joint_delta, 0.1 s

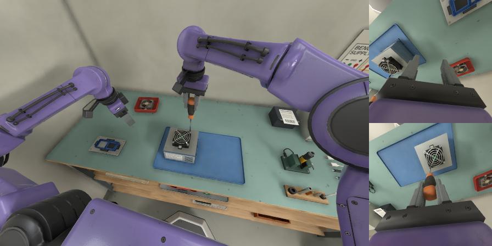R joints 136 -15 50 60 4 -96 83, 498 101 296, 1 0 -100, 6 100 0, 29. L joints 124 90 68 121 -49 -108 31, 430 368 212, 17 -11 -98, 57 82 0, 56. Torso joints 731. Base. Head 16 50. Camera 124 22 642, 62 18 -77, 28 -96 0

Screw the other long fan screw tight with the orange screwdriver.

R460535573502425471210490 B500500500
